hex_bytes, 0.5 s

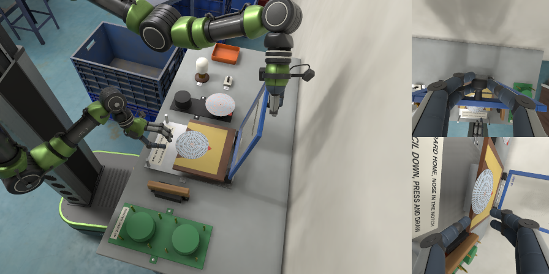R -127 837 518, 86 47 -18, 50 -84 19, 34, tips 0 -26 146, 12 25 146, -12 25 147. L 207 569 470, 20 98 -5, -25 0 -97, 17, tips 0 18 145, 12 -17 146, -12 -15 146. Base. Camera 1761, 2 84 54, 100 -3 0

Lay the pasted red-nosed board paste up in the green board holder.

9B87318B977F760B09BAF800800800800800800800800800800800800800800800FBD800800800800800800800800800800800800
